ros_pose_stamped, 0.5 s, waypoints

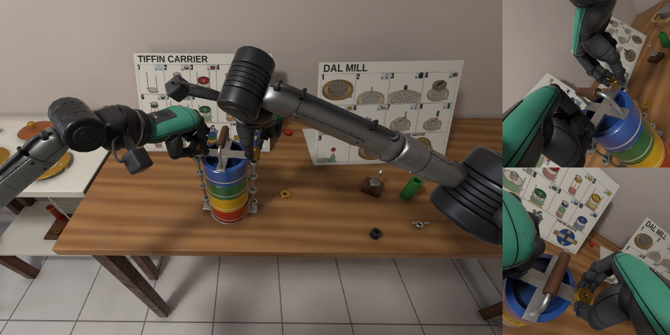R 477 -3 217, 0 0 -100, 97 -23 0, 18, tips 16 31 124, 23 63 125, 5 65 125, -10 43 56, -22 42 51. L 480 100 212, 26 -26 -93, -66 66 -36, 0, tips 21 -44 80, 17 -51 125, 7 -44 75, -10 -40 66, -22 -39 59. Base. Head 0 42. Camera 110 0 543, 70 0 -72, 0 -100 0
right_pose: {position: {x: 0.4769, y: -0.0027, z: 0.2169}, orientation: {x: -0.783, y: -0.622, z: -0.003, w: 0.000}}
right_gripper: {position: 0.0175}
right_thumb: {thumb_x: 0.0156, thumb_y: 0.0315, thumb_z: 0.1237}
right_index: {index_x: 0.0234, index_y: 0.0630, index_z: 0.1253}
right_middle: {middle_x: 0.0052, middle_y: 0.0650, middle_z: 0.1252}
right_ring: {ring_x: -0.0101, ring_y: 0.0432, ring_z: 0.0557}
right_little: {little_x: -0.0220, little_y: 0.0417, little_z: 0.0507}
left_pose: {position: {x: 0.4800, y: 0.0997, z: 0.2122}, orientation: {x: -0.376, y: 0.908, z: -0.170, w: 0.070}}
left_gripper: {position: 0.0000}
left_thumb: {thumb_x: 0.0210, thumb_y: -0.0439, thumb_z: 0.0803}
left_index: {index_x: 0.0167, index_y: -0.0506, index_z: 0.1252}
left_middle: {middle_x: 0.0066, middle_y: -0.0435, middle_z: 0.0748}
left_ring: {ring_x: -0.0100, ring_y: -0.0402, ring_z: 0.0665}
left_little: {little_x: -0.0219, little_y: -0.0387, little_z: 0.0593}
base: {forward: 0.0000, left: 0.0000, turn_left: 0.000}
head: {pan: 0.000, tilt: 0.734}

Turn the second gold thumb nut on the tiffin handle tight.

right_pose: {position: {x: 0.4779, y: -0.0028, z: 0.2166}, orientation: {x: -0.782, y: -0.623, z: -0.002, w: 0.001}}
right_gripper: {position: 0.0274}
right_thumb: {thumb_x: 0.0152, thumb_y: 0.0252, thumb_z: 0.1240}
right_index: {index_x: 0.0236, index_y: 0.0687, index_z: 0.1256}
right_middle: {middle_x: 0.0052, middle_y: 0.0706, middle_z: 0.1256}
right_ring: {ring_x: -0.0100, ring_y: 0.0428, ring_z: 0.0560}
right_little: {little_x: -0.0212, little_y: 0.0408, little_z: 0.0512}
left_pose: {position: {x: 0.4802, y: 0.1009, z: 0.2009}, orientation: {x: -0.377, y: 0.910, z: -0.161, w: 0.066}}
left_thumb: {thumb_x: 0.0210, thumb_y: -0.0440, thumb_z: 0.0803}
left_index: {index_x: 0.0167, index_y: -0.0516, index_z: 0.1252}
left_middle: {middle_x: 0.0061, middle_y: -0.0433, middle_z: 0.0751}
left_ring: {ring_x: -0.0100, ring_y: -0.0399, ring_z: 0.0663}
left_little: {little_x: -0.0221, little_y: -0.0384, little_z: 0.0598}
base: {forward: -0.0002, left: 0.0000, turn_left: 0.000}
